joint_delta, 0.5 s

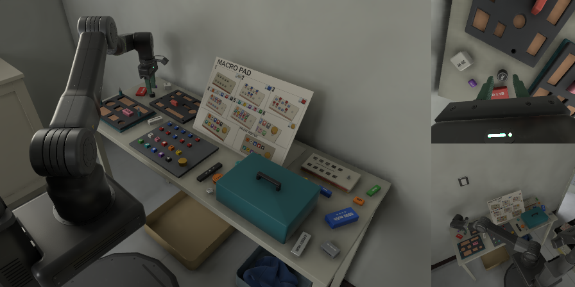R joints -43 76 30 0 74 102, 643 458 47, 0 0 -100, -86 -52 0, 42. Torso joints 450. Base. Camera -116 -669 759, 57 54 -62, 68 -73 -1

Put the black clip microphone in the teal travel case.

R500524487500489500500 B500500500
